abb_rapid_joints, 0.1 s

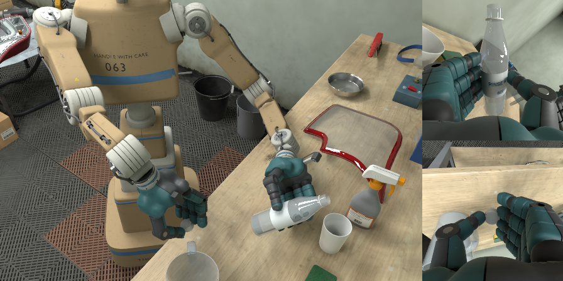R joints 78 -5 37 31 -92 -105, 690 130 112, 7 41 -91, -71 66 24, 22, tips 0 -28 180, 43 19 184, 14 19 184, -14 19 184, -43 19 184. L joints 11 40 90 -80 15 -101, 707 399 127, 96 -28 2, -20 -64 74, 47, tips 0 41 179, 43 -32 183, 14 -32 183, -14 -32 183, -43 -32 183. Torso joints 495. Camera 1255 111 928, -72 11 -68, 15 99 0
T_ROB_R: MoveAbsJ [77.7,-5.4,37.2,30.9,-91.9,-105.0], vmax, fine, tool0;
T_ROB_R: g_MoveTo 21.8;
T_ROB_R: Set_thumb [0.0,-28.4,179.7];
T_ROB_R: Set_index [42.7,19.2,183.6];
T_ROB_R: Set_middle [14.2,19.3,183.6];
T_ROB_R: Set_ring [-14.2,19.3,183.6];
T_ROB_R: Set_little [-42.7,19.1,183.5];
T_ROB_L: MoveAbsJ [11.4,40.4,89.7,-80.1,15.4,-100.8], vmax, fine, tool0;
T_ROB_L: g_MoveTo 47.5;
T_ROB_L: Set_thumb [0.0,41.3,179.4];
T_ROB_L: Set_index [42.7,-32.0,182.9];
T_ROB_L: Set_middle [14.2,-32.0,182.9];
T_ROB_L: Set_ring [-14.2,-32.0,182.9];
T_ROB_L: Set_little [-42.7,-32.0,182.9];
Set_torso [495.2];

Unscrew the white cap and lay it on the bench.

T_ROB_R: MoveAbsJ [75.8,-6.4,36.0,29.5,-87.8,-97.3], vmax, fine, tool0;
T_ROB_R: g_MoveTo 7.3;
T_ROB_R: Set_thumb [0.0,-2.5,169.7];
T_ROB_R: Set_index [42.7,6.5,178.7];
T_ROB_R: Set_middle [14.2,5.6,177.7];
T_ROB_R: Set_ring [-14.2,5.7,178.7];
T_ROB_R: Set_little [-42.7,6.5,178.7];
T_ROB_L: MoveAbsJ [11.5,41.4,88.9,-79.2,15.5,-98.2], vmax, fine, tool0;
T_ROB_L: g_MoveTo 32.8;
T_ROB_L: Set_thumb [0.0,16.9,172.9];
T_ROB_L: Set_index [42.7,-21.6,180.4];
T_ROB_L: Set_middle [14.2,-21.6,180.4];
T_ROB_L: Set_ring [-14.2,-21.6,180.4];
T_ROB_L: Set_little [-42.7,-21.6,180.4];
